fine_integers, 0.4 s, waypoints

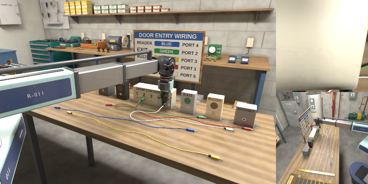R 823 321 909, 0 0 -100, 63 -78 0, 26. Base. Camera 323 -562 1345, 34 88 -35, 93 -36 -1
82260,32051,90892,-29627,-10444,-52,2647,0,0,0

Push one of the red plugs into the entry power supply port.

79628,31634,93770,-29242,-11477,-46,2645,-1,0,-3
